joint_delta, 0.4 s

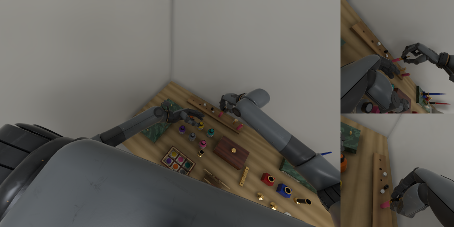R joints 30 44 -51 97 41 -52 16, 581 -127 105, -4 -7 -100, 80 60 -7, 6, tips 17 34 124, 24 56 125, 6 58 124, -14 43 57. L joints -3 31 -32 108 88 -34 45, 440 -10 143, -17 -99 1, -86 15 49, 64, tips 17 -9 124, 27 -89 125, 6 -90 125, -13 -40 67. Torso joints 791. Base. Head 20 60. Camera 113 23 728, 47 17 -87, 34 -94 0

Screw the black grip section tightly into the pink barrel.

R496480489460491527489508t500496500i500505500m500504500r500499502 L500500500500500500500471t500489500i499515500m500516500r500500499 B500500500 E499500
